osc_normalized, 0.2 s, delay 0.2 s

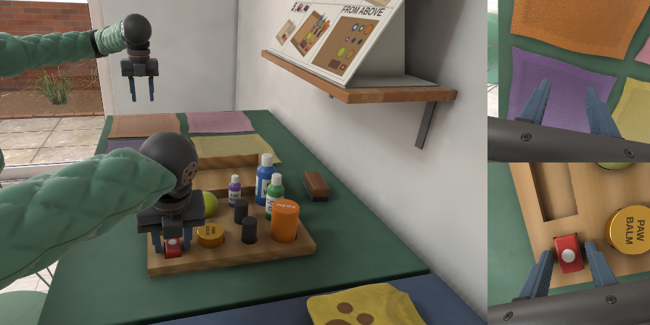R 601 -377 39, 0 28 -96, 100 -1 0, 42. L 554 237 153, 0 1 -100, 100 0 0, 44. Base. Camera 587 -893 460, 24 86 -44, 97 -25 4

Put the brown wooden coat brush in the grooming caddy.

[0.013, -0.039, 0.117, 0.000, 0.000, 0.000, 0.23, 0.000, 0.000, 0.000, 0.000, 0.000, 0.000, 0.20, 0.000, 0.000, 0.000]
